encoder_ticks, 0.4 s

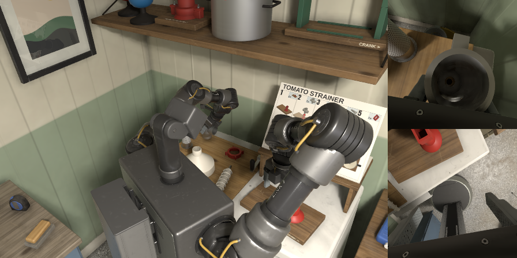R joints 148 12 -124 128 -41 34 -156, 378 -107 275, 0 0 -100, 0 -100 0, 110. L joints 101 33 -142 55 -77 9 38, 567 605 71, -17 50 -85, 95 32 0, 56. Torso joints 731. Base. Camera -235 -622 1076, 42 71 -56, 84 -54 -6
3732,2189,637,3504,1585,2439,271,110,3201,2425,428,2673,1167,2148,2481,56,731,0,0,2048

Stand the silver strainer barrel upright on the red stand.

3715,2301,651,3552,1485,2430,194,110,3293,2495,526,2911,1123,2154,2599,46,731,0,0,2048
